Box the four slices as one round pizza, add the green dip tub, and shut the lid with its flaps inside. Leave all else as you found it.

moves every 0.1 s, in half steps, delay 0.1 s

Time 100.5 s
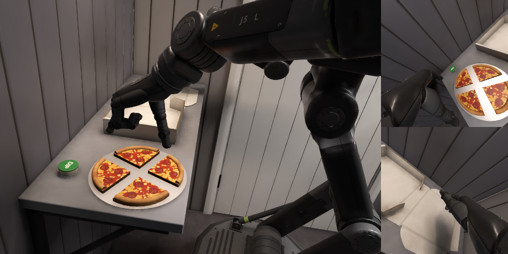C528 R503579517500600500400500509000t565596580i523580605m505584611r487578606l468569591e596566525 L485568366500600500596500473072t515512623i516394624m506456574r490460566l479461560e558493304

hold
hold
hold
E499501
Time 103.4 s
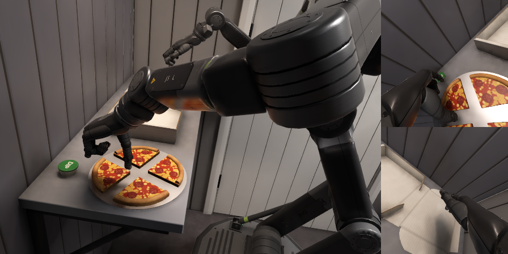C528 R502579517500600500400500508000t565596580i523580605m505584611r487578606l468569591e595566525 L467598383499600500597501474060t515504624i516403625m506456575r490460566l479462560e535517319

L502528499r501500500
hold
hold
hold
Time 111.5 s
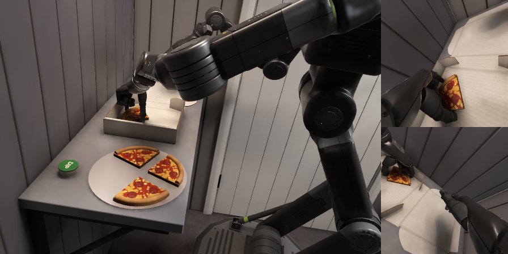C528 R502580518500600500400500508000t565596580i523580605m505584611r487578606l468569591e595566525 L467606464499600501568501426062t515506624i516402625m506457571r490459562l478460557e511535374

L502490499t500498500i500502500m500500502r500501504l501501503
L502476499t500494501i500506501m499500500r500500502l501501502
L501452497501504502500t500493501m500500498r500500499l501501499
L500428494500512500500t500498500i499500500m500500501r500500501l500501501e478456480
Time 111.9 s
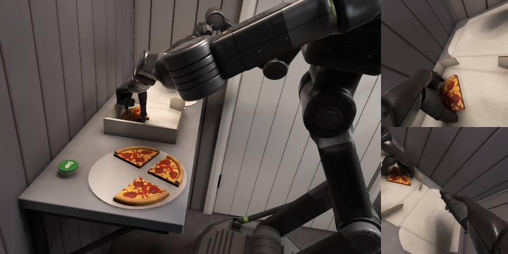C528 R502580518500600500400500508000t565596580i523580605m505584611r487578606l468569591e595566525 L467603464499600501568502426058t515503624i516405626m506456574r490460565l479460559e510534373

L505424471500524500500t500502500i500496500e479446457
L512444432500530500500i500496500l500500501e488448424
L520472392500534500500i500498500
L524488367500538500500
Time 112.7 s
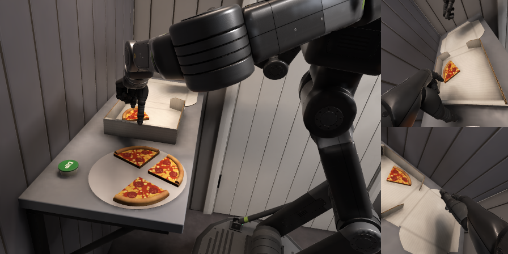C528 R502580517500600500400500508000t565596580i523580605m505584611r487578606l468569591e595566525 L476589427499600501530502405060t515504625i515402626m506457575r490460566l479461559e518516335

L525498354499540498500
L526498355499540498500
L525498352500540500500
L525498354500540500500
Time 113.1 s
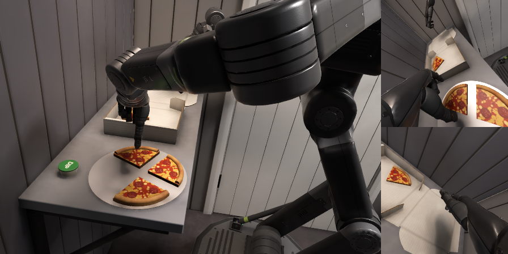C528 R502580517500600500400500508000t565596580i523580605m505584611r487578606l468569591e595566525 L483589398499600501502501400060t515504625i515402626m506457575r490460566l479461559e532512320

L523504365499536498500
L521514385499532498500
L514530417499522498500e513494489
L507548459
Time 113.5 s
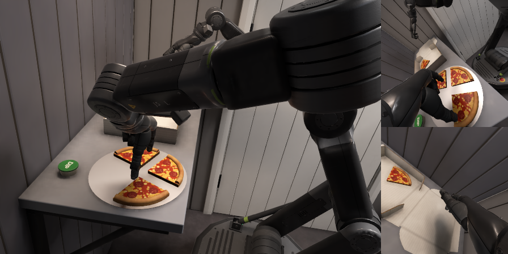C528 R503579517500600500400500508000t565596580i523580605m505584611r487578606l468569591e595566525 L489591372499600502479502402060t515504625i515402626m506457575r490460566l479461559e539509314

L502548489497504499500
L503528501
L501506502
hold
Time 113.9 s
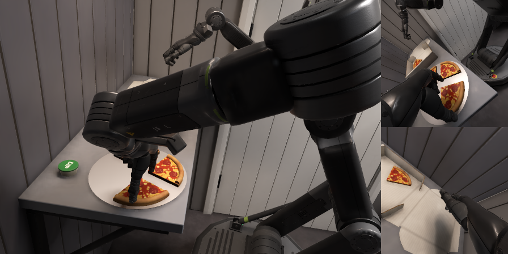C528 R502579517500600500400500508000t565596580i523580605m505584611r487578606l468569591e595566525 L489599369500600501476501403060t515504625i515402626m506457575r490460566l479461559e538511315

hold
hold
hold
L501496504
hold
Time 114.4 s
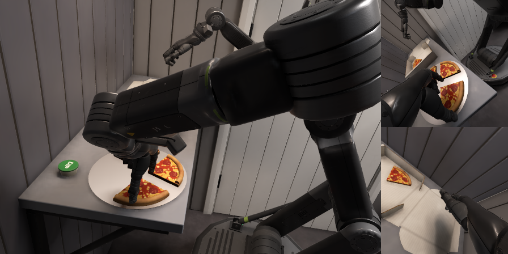C528 R502579517500600500400500508000t565596580i523580605m505584611r487578606l468569591e595566525 L489599369500600501476501403060t515504625i515402626m506457575r490460566l479461559e538511315

hold
L501498502
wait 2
L501518504500502500500
L499538504500504500500
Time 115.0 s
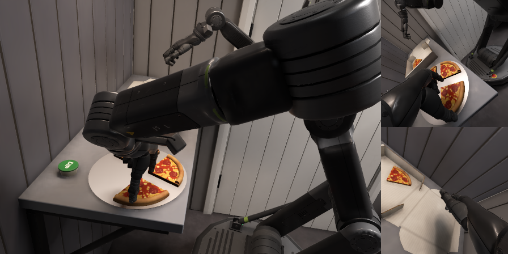C528 R502579517500600500400500508000t565596580i523580605m505584611r487578606l468569591e595566525 L489600369500600501476501403060t515504625i515402626m506457575r490460566l479461559e537512316

L501538504500504500500
L500524500t500498500i500502500
Lt500492500i500508500
L501502502t500489500i500511500
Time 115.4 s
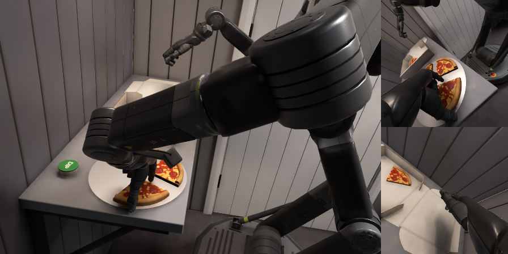C528 R502579517500600500400500508000t565596580i523580605m505584611r487578606l468569591e595566525 L489606369500600501474501403056t515502625i515405626m506457575r490460566l479461559e536515318

Lt500490500i500510500
Lt499500500i500499500
Lt500498500i500502500m500500498r500500498l500500499
L503496501m500500497r500500497l500500498
L503484501t500496500i500505500m500500497l501500497
L501464502501502502500t500495500m500500497r500500497
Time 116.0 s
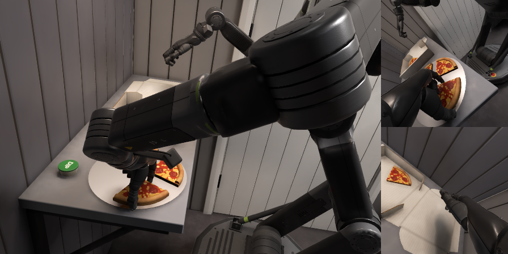C528 R502579517500600500400500508000t565596580i523580605m505584611r487578606l468569591e595566525 L489606370500600501474501403050t515498624i515409625m506456572r490460564l478461558e536515318

L501436502501508502500i500505500m500500497l501499498
L501416508500514500500t500495500r500499498
L500422530499518498500m500500498l500499499
L496440561500522500500r500499499e471494521
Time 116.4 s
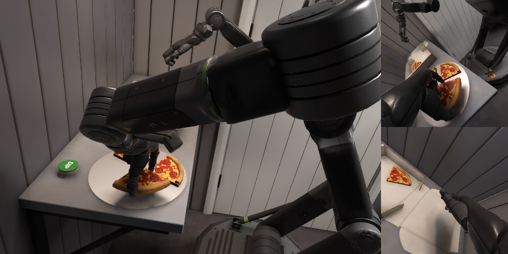C528 R502579517500600500400500508000t565596580i523580605m505584611r487578606l468569591e595566525 L489593370500600501468501405048t515497624i515410625m506456569r490459562l479460556e537510316

L492468594500524500500e448510546
L489484620500526500500
L490496630499526498500
L490498637500528500500
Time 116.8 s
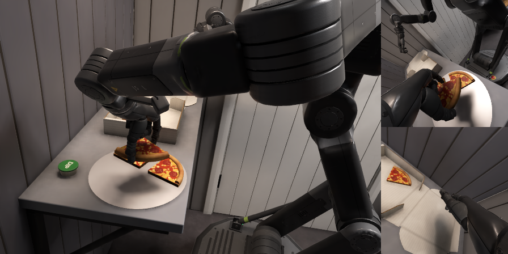C528 R502579517500600500400500509000t565596580i523580605m505584611r487578606l468569591e596566525 L486587390500600501452501412048t515496624i515411625m506456568r490459561l479460555e525514327

L490498635500528500500e434526603
L492496634501526502500e439518610
L490494630500526500500e446516620
L492496630500526500500t500494500i500506500e455516628
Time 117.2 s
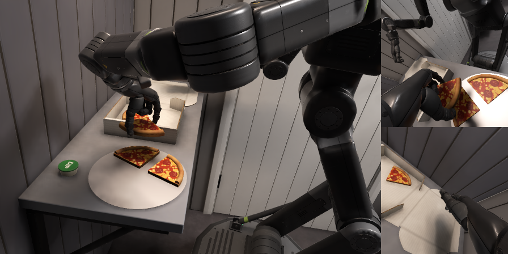C528 R502580517500600500400500508000t565596580i523580605m505584611r487578606l468569591e595566525 L482587417501600501436501423048t515496624i515411625m506456568r490459561l479460555e511519349

L491500622501524502500e466514628
L494506606501518502500e479510615
L495514584501512502500
L497520558
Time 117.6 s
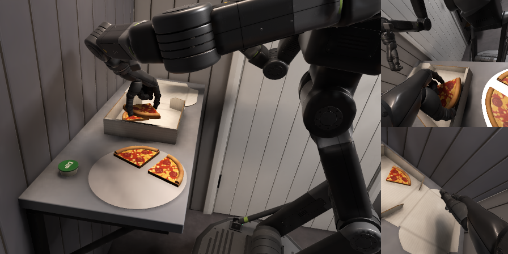C528 R502580518500600500400500508000t565596580i523580605m505584611r487578606l468569591e596566525 L478588441501600501425501434047t515496624i515412625m506456568r490459561l479460555e504521372

L499514528
L501504508
hold
hold
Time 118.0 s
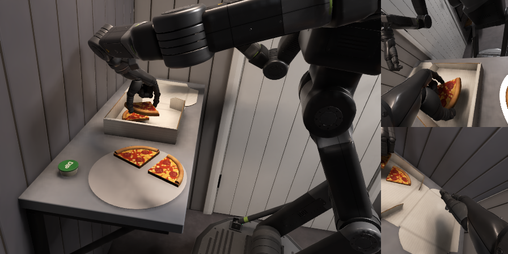C528 R502580518500600500400500508000t565596580i523580605m505584611r487578606l468569591e596566525 L477591446501600501424501435046t515495624i515412625m506456568r490459561l479460555e504522377

hold
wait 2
L501498497
hold
hold
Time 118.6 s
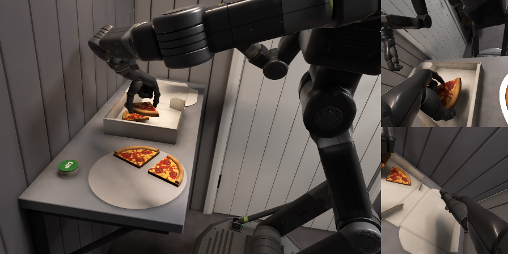C528 R502580518500600500400500509000t565596580i523580605m505584611r487578606l468569591e596566525 L477591446500600501424501435046t515495624i515412625m506456568r490459561l479460555e504522377

hold
L503526497
L503554497500498500500
L504566499
L503554501
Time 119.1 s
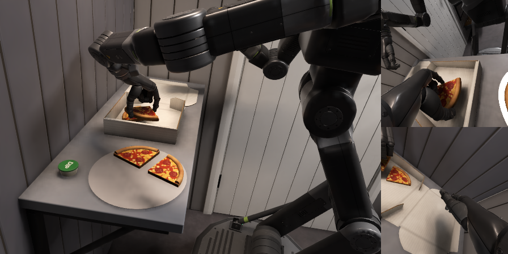C528 R502580518500600500400500508000t565596580i523580605m505584611r487578606l468569591e596566525 L478598446501600501425501434045t515495624i515412625m506456568r490459561l479460555e506527379

L502538499
L500522500
L499510503
L500504506t500497500i500503500
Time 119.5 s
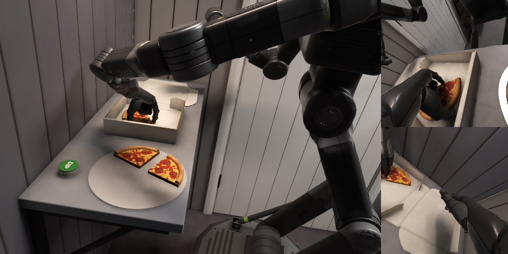C528 R502580518500600500400500508000t565596580i523580605m505584611r487578606l468569591e596566525 L477605446501600501425501434045t515495624i515412625m506456568r490459561l479460555e507530383

Lt499499500i500501500
L501500502t499500500i500499500
Lt499501500i500498500
Lt499502500i500497500
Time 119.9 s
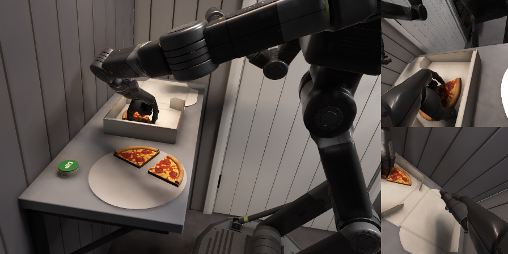C528 R502580518500600500400500508000t565596580i523580605m505584611r487578606l468569591e595566525 L477605447500600500425500434047t516496624i515412625m506456568r490459561l479460555e507530384

Lt499502500i500497500
Lt499506500i500494500m500500501r500500501l500500501
Lt499508500i500494500m500500503r500500502l500500502
Lt499508500m500500504l500501503
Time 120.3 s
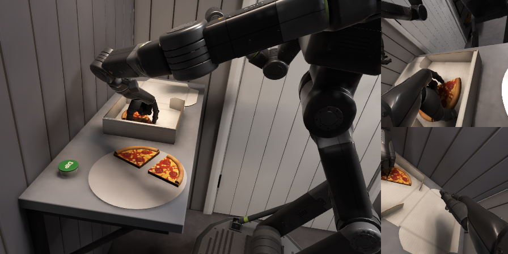C528 R502580518500600500400500508000t565596580i523580605m505584611r487578606l468569591e595566525 L477606447500600501425501434053t515500624i515407625m506456569r490459562l479460556e507530384

Lt499506500m500500504r500500502
L501496497m500500503r500500502l500501502
L501484497t500501500
L501468497500496500500t500499500m500500501r500500502
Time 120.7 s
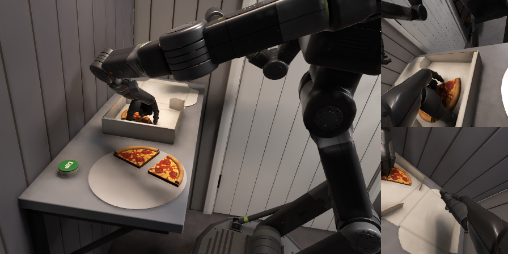C528 R502580518500600500400500508000t565596580i523580605m505584611r487578606l468569591e595566525 L477605447500600501425501434062t514507624i515404625m506457573r490459564l478461559e507530383

L501440497500480500500t501497500r500501501e485470450
L504424492500462500500t500498500i500498500r500501501e484460419
L510432473500444500500
L520458455502436499500
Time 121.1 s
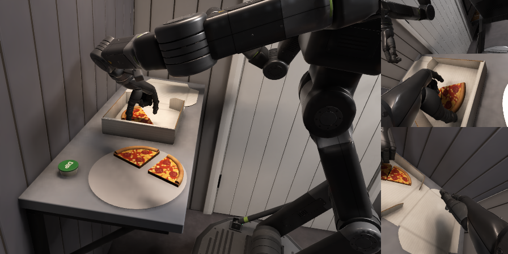C528 R502580518500600500400500508000t565596580i523580605m505584611r487578606l468569591e596566525 L477594446500600500438500422060t515504624i515403625m506457574r490460566l478461559e506523368

L525480438502430499500
L529490431500426500500
L532496427500426500500e540466382
L534498427502426499500l501500501
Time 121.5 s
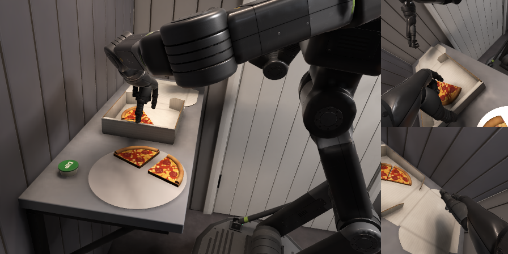C528 R502580517500600500400500508000t565596580i523580605m505584611r487578606l468569591e595566525 L483590433499600500483500401060t515504624i515402625m506457574r490460566l478461559e514518343

L533496429502426499500e552478406
L533496431501426497500e562498415
L531496430502426499500
L530498428500426500500
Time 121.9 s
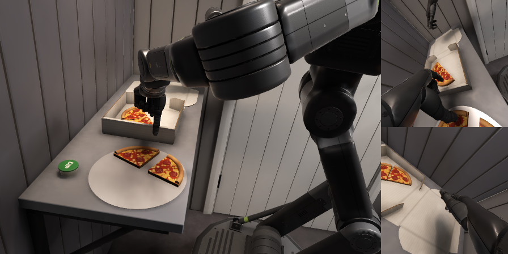C528 R502580517500600500400500508000t565596580i523580605m505584611r487578606l468569591e595566525 L490590419499600501533501406060t515504624i515402625m506457574r490460566l479461560e527516326

L528498429500426500500
L529498431500426500500
L528496429500424500500
L527498431500426500500
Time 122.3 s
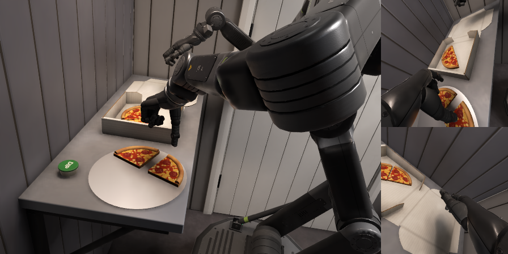C528 R503579517500600500400500508000t565596580i523580605m505584611r487578606l468569591e595566525 L497590405499600501575502434060t515504624i515402625m506457574r490460566l479461560e540516316

L521506440500432500500
L518520454498446501500
L511540471498468501500
L506552487
